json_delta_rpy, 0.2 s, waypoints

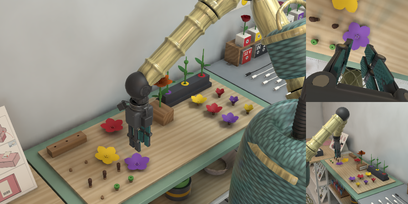R 560 91 125, 0 0 -100, -6 -100 0, 29. Base. Camera -335 905 1126, 59 -58 -57, -70 -72 0

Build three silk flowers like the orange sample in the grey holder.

{"arm": {"position": {"x": -19.6, "y": 43.4, "z": -25.2}, "rotation": {"roll": 0.5, "pitch": -0.1, "yaw": 0.1}}}
